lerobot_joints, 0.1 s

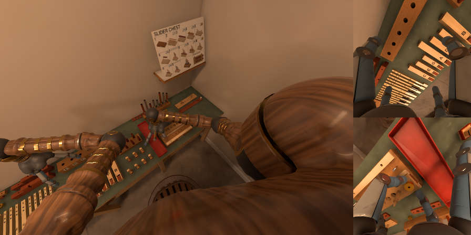R joints 47 40 -98 105 36 -99 41, 546 -91 844, 2 -7 -100, 95 30 0, 40, tips 0 -32 180, 142 0 161, 0 27 179, -146 0 158. L joints -21 50 84 107 -53 -105 12, 537 542 979, 0 0 -100, 0 -100 0, 195, tips 0 110 179, 110 0 179, 0 -110 179, -110 0 179. Torso joints 483. Base. Head -25 56. Camera 102 -28 1715, 50 -24 -83, -42 -91 0
{"right_j1.pos": 46.5, "right_j2.pos": 39.5, "right_j3.pos": -98.2, "right_j4.pos": 105.4, "right_j5.pos": 36.1, "right_j6.pos": -99.4, "right_j7.pos": 41.3, "right_grip.pos": 20, "right_thumb_x.pos": 0.0, "right_thumb_y.pos": -31.9, "right_thumb_z.pos": 180.2, "right_index_x.pos": 141.8, "right_index_y.pos": 0.0, "right_index_z.pos": 161.3, "right_middle_x.pos": -0.1, "right_middle_y.pos": 27.5, "right_middle_z.pos": 178.5, "right_ring_x.pos": -145.6, "right_ring_y.pos": 0.1, "right_ring_z.pos": 158.0, "left_j1.pos": -21.5, "left_j2.pos": 50.4, "left_j3.pos": 84.0, "left_j4.pos": 107.3, "left_j5.pos": -52.6, "left_j6.pos": -105.5, "left_j7.pos": 11.6, "left_grip.pos": 100, "left_thumb_x.pos": 0.0, "left_thumb_y.pos": 109.7, "left_thumb_z.pos": 178.8, "left_index_x.pos": 109.8, "left_index_y.pos": 0.0, "left_index_z.pos": 178.8, "left_middle_x.pos": 0.0, "left_middle_y.pos": -109.8, "left_middle_z.pos": 178.8, "left_ring_x.pos": -109.8, "left_ring_y.pos": 0.0, "left_ring_z.pos": 178.8, "t1.pos": 482.6, "forward.pos": 0.0, "left.pos": 0.0, "turn_left.pos": 0.0, "pan.pos": -25.1, "tilt.pos": 56.2}

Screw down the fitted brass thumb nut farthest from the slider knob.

{"right_j1.pos": 47.5, "right_j2.pos": 40.3, "right_j3.pos": -99.0, "right_j4.pos": 106.7, "right_j5.pos": 36.7, "right_j6.pos": -99.4, "right_j7.pos": 39.4, "right_grip.pos": 18, "right_thumb_x.pos": 0.0, "right_thumb_y.pos": -27.3, "right_thumb_z.pos": 178.9, "right_index_x.pos": 145.7, "right_index_y.pos": 0.0, "right_index_z.pos": 157.8, "right_middle_x.pos": -0.1, "right_middle_y.pos": 26.6, "right_middle_z.pos": 178.9, "right_ring_x.pos": -146.0, "right_ring_y.pos": 0.1, "right_ring_z.pos": 157.8, "left_j1.pos": -21.5, "left_j2.pos": 50.4, "left_j3.pos": 84.0, "left_j4.pos": 107.3, "left_j5.pos": -52.6, "left_j6.pos": -105.5, "left_j7.pos": 11.6, "left_grip.pos": 100, "left_thumb_x.pos": 0.0, "left_thumb_y.pos": 109.7, "left_thumb_z.pos": 178.8, "left_index_x.pos": 109.8, "left_index_y.pos": 0.0, "left_index_z.pos": 178.8, "left_middle_x.pos": 0.0, "left_middle_y.pos": -109.8, "left_middle_z.pos": 178.8, "left_ring_x.pos": -109.8, "left_ring_y.pos": 0.0, "left_ring_z.pos": 178.8, "t1.pos": 482.9, "forward.pos": 0.0, "left.pos": -0.7, "turn_left.pos": -0.1, "pan.pos": -25.0, "tilt.pos": 56.2}
